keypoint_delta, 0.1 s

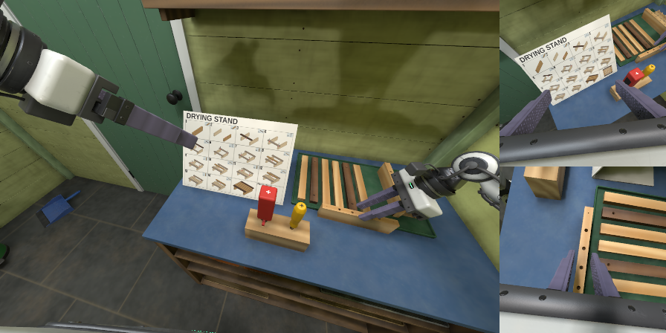R 363 477 276, -42 90 13, 28 -1 96, 32. L -162 173 277, 37 77 52, 82 0 -58, 128. Base. Head 5 45. Camera 1357, 0 71 71, 100 0 0

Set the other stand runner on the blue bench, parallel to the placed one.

R508492500499499526508499507 L500500500 B500500500
